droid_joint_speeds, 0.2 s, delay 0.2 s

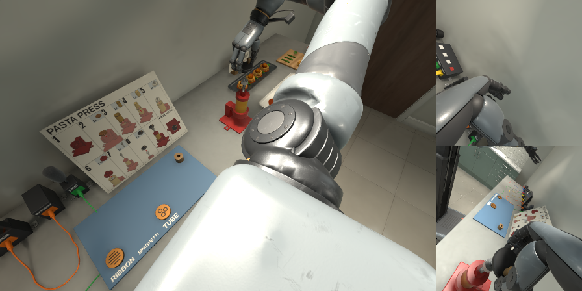R joints 53 110 -74 65 151 -92 -109, 360 -636 302, 1 1 -100, 28 96 1, 51, tips 17 9 124, 26 76 125, 6 76 125, -13 42 57. L joints -18 50 37 127 -88 47 -94, 475 280 495, 50 -87 4, -82 -45 36, 96, tips 17 13 122, 29 -106 123, 6 -107 125, -18 -107 121. Torso joints 759. Base. Head -56 55. Camera 91 -60 683, 32 -47 -82, -83 -56 0

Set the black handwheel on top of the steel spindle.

[-0.02, 0.06, -0.01, 0.09, 0.03, 0.04, 0.00, 0.62, 0.000, 0.000, 0.000, 0.000, 0.000, 0.000, 0.000, 0.000, 0.000, -0.001, 0.006, -0.004, -0.01, -0.01, 0.01, 0.00, 0.01, 0.00, -0.01, 0.00, 0.000, 0.000, 0.000, 0.000, 0.000, 0.000, 0.000, 0.000, 0.000, 0.000, 0.000, 0.000, 0.000, 0.000, 0.000, 0.00, 0.00, 0.00]
